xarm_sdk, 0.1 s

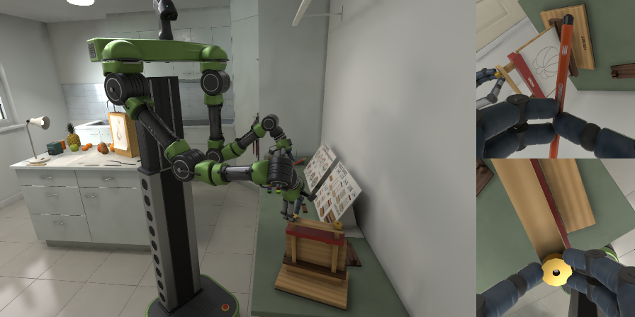R 649 60 1124, -7 20 -98, 4 -98 -21, 18, tips 0 -19 144, 12 15 146, -12 16 146. L 468 301 1193, 58 -43 -69, 10 88 -47, 0, tips 0 7 128, 12 -7 130, -12 -7 130. Base. Camera 1092 -660 1618, -67 67 -32, 72 70 -3
right.set_servo_cartesian([649.0, 59.9, 1124.4, -168.1, 3.5, 3.2])
right.set_gripper_position(119)
right.move_thumb(0.0, -19.4, 144.3)
right.move_index(11.5, 15.0, 146.1)
right.move_middle(-11.5, 15.7, 146.4)
left.set_servo_cartesian([467.9, 301.1, 1193.3, -145.8, 33.4, -165.9])
left.set_gripper_position(0)
left.move_thumb(0.0, 7.1, 127.6)
left.move_index(11.5, -6.7, 129.9)
left.move_middle(-11.5, -6.7, 129.9)
base.move(0.0, 0.0, 0.0)

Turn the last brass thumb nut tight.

right.set_servo_cartesian([647.5, 61.7, 1124.3, -168.4, 5.1, -4.2])
right.set_gripper_position(19)
right.move_thumb(0.0, 3.1, 134.3)
right.move_index(11.5, -3.0, 138.1)
right.move_middle(-11.5, -4.2, 137.4)
left.set_servo_cartesian([467.7, 301.3, 1193.3, -145.8, 33.5, -165.9])
left.move_thumb(0.0, -1.0, 125.5)
left.move_index(11.5, 11.3, 111.5)
left.move_middle(-11.5, 11.2, 111.9)
